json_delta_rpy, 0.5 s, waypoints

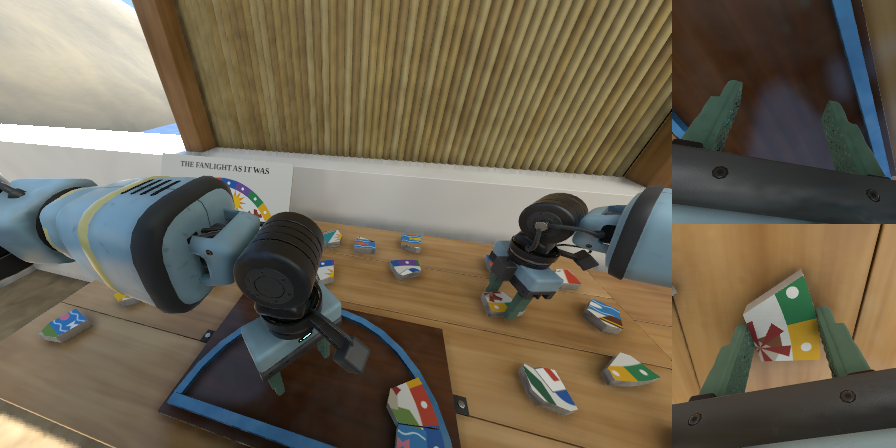R 563 -325 25, 0 0 -100, -100 -8 0, 52. L 386 67 71, 0 0 -100, -68 74 0, 67. Base. Camera 229 6 425, 83 6 -55, 7 -100 0

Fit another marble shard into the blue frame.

{"right": {"position": {"x": 0.0, "y": 0.0, "z": -0.4}, "rotation": {"roll": 0.1, "pitch": 0.0, "yaw": 0.0}, "grip": 0.24}, "left": {"position": {"x": 18.5, "y": 143.3, "z": -0.5}, "rotation": {"roll": 0.5, "pitch": -0.1, "yaw": 33.0}}, "base": {"forward": -0.1, "left": 0.0, "turn_left": 0.0}}
